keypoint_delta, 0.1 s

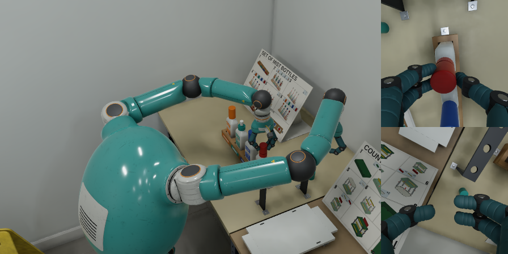R 419 1045 1098, 1 100 0, -78 1 62, 22, tips 0 -20 129, 12 19 131, -12 19 130. L 208 1113 1216, 6 100 1, -97 6 -22, 23, tips 0 21 145, 12 -19 147, -12 -19 146. Base. Camera 2078, -5 63 77, 100 8 0

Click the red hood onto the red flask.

R500500500504500497497500503t500499500i500500500m500500500 L500505502514500505487501488t500480492i500518494m500514495 B500500500
